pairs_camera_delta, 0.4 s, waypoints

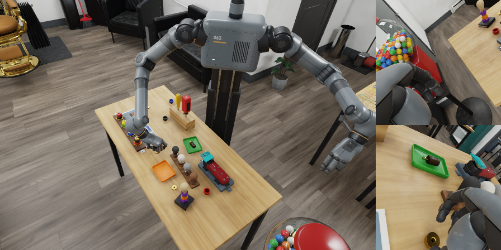R -179 142 1352, -1 72 69, 98 14 -14, 22, tips 17 20 108, 26 73 109, 6 44 75, -13 40 66. L 588 164 968, -2 72 69, 77 -43 47, 58, tips 17 -10 124, 27 -84 125, 6 -85 125, -13 -40 66. Base. Camera 1064, 1 -72 -69

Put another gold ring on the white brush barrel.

R: position x=+0 y=+15 z=+7 rotation rx=+0.0 ry=-0.1 rz=+0.0 grip=+1 thumb thumb_x=+0 thumb_y=+0 thumb_z=+0 index index_x=+0 index_y=+0 index_z=+0 middle middle_x=+0 middle_y=+0 middle_z=-1 ring ring_x=+0 ring_y=+0 ring_z=+0 | L: position x=+0 y=+0 z=+0 grip=+1 thumb thumb_x=+0 thumb_y=+0 thumb_z=+0 index index_x=+0 index_y=+0 index_z=+0 middle middle_x=+0 middle_y=-1 middle_z=+0 ring ring_x=+0 ring_y=+0 ring_z=-1 | base forward=+0 left=+0 turn_left=+0.0
